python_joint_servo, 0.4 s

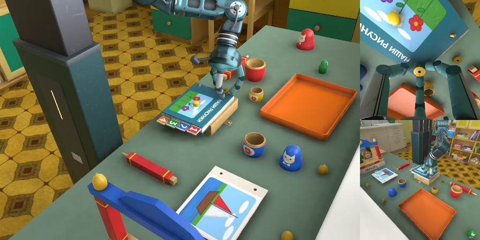R joints 56 14 64 -36 -95 -65, 218 -316 74, 0 0 -100, 98 20 0, 30, tips 0 -24 151, 19 11 151, -20 11 151. Torso joints 822. Base. Camera -545 -761 670, 60 50 -63, 60 -80 -7
arm.servo_j([0.971, 0.246, 1.114, -0.632, -1.654, -1.126])
arm.gripper.move(0.030)
arm.move_thumb(0.000, -0.024, 0.151)
arm.move_index(0.019, 0.011, 0.151)
arm.move_middle(-0.020, 0.011, 0.151)
torso.move(0.822)
base.move(0.000, 0.000, 0.000)

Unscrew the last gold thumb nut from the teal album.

arm.servo_j([1.089, 0.421, 0.836, -0.234, -1.914, -0.356])
arm.gripper.move(0.036)
arm.move_thumb(0.000, -0.027, 0.152)
arm.move_index(0.022, 0.013, 0.152)
arm.move_middle(-0.023, 0.013, 0.152)
